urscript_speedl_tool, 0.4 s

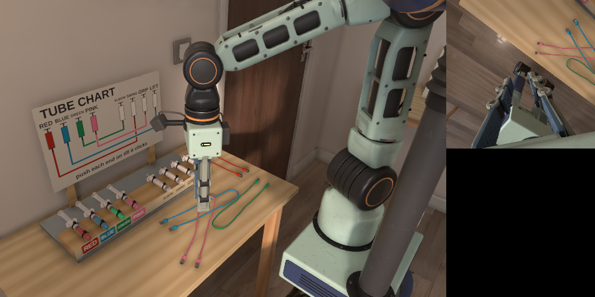R -24 478 569, 1 100 -3, -19 3 98, 32. Base. Camera 781, 2 53 85, 100 -4 0

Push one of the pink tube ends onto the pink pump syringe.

speedl(in_tool([0.004, 0.106, 0.238, -0.01, -0.04, -1.49]), a=5)
rq_move(196)
set_base([0.000, 0.000, 0.000])
